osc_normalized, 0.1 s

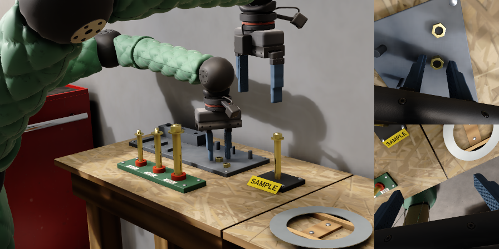R 620 -418 249, 0 0 -100, 0 -100 0, 110. L 699 -96 18, 0 0 -100, -96 28 0, 33. Camera -20 -1440 506, 41 87 -26, 90 -44 -5

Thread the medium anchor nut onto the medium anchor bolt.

[0.000, 0.000, 0.000, 0.000, 0.000, 0.000, -1.00, 0.001, 0.000, -0.007, 0.000, 0.000, 0.000, 0.40]
